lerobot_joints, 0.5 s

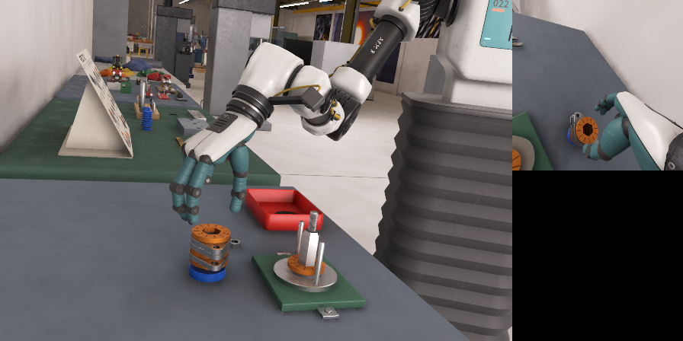R joints 24 25 83 5 -75 32, 541 -457 104, 0 1 -100, 82 -58 -1, 67, tips 15 6 124, 24 88 125, 6 88 125, -10 40 66, -21 39 60. Torso joints 414. Base. Camera 1173 -292 333, -95 -17 -25, -20 97 11
{"j1.pos": 23.6, "j2.pos": 24.9, "j3.pos": 82.8, "j4.pos": 4.8, "j5.pos": -74.9, "j6.pos": 31.9, "grip.pos": 70, "thumb_x.pos": 15.1, "thumb_y.pos": 6.2, "thumb_z.pos": 124.5, "index_x.pos": 23.5, "index_y.pos": 88.0, "index_z.pos": 125.4, "middle_x.pos": 6.2, "middle_y.pos": 87.9, "middle_z.pos": 125.3, "ring_x.pos": -9.8, "ring_y.pos": 40.3, "ring_z.pos": 66.4, "little_x.pos": -21.4, "little_y.pos": 39.5, "little_z.pos": 60.0, "t1.pos": 413.9, "forward.pos": 0.0, "left.pos": 0.0, "turn_left.pos": 0.0}

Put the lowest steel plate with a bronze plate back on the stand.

{"j1.pos": 23.5, "j2.pos": 24.1, "j3.pos": 81.7, "j4.pos": 3.2, "j5.pos": -73.7, "j6.pos": 31.7, "grip.pos": 69, "thumb_x.pos": 15.4, "thumb_y.pos": 6.3, "thumb_z.pos": 124.3, "index_x.pos": 23.6, "index_y.pos": 88.1, "index_z.pos": 125.4, "middle_x.pos": 6.3, "middle_y.pos": 88.1, "middle_z.pos": 125.3, "ring_x.pos": -9.9, "ring_y.pos": 39.6, "ring_z.pos": 65.8, "little_x.pos": -21.3, "little_y.pos": 39.5, "little_z.pos": 60.1, "t1.pos": 414.0, "forward.pos": 0.0, "left.pos": 0.0, "turn_left.pos": 0.0}
